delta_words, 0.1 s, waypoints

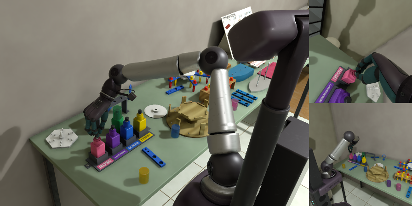R -179 737 872, -5 100 -3, -66 -6 -75, 4, tips 16 37 124, 24 55 125, 5 58 125, -10 42 58, -22 41 52. Base. Camera 880, 3 56 83, 100 -5 0

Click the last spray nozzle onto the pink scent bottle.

R down 6 tipaway 0 close 4t502526489i497489495m500485493r500500499l500500499 B500500500
